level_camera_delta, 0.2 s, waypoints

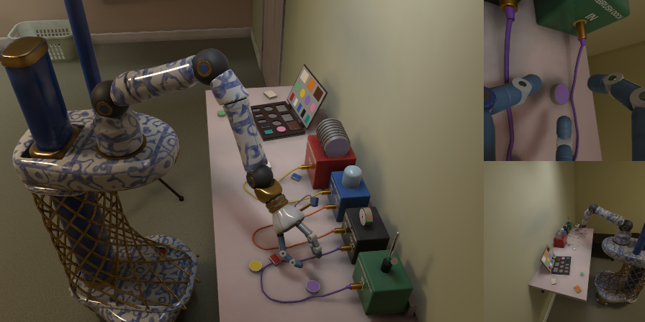R 182 933 710, 53 55 -64, -48 -42 -77, 55, tips 0 -35 146, 31 18 146, -31 18 147. Base. Camera 1002, 0 65 76, 100 0 0

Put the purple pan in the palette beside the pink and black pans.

R505511457499508498500t500500500i500500500m500500500 B500501500
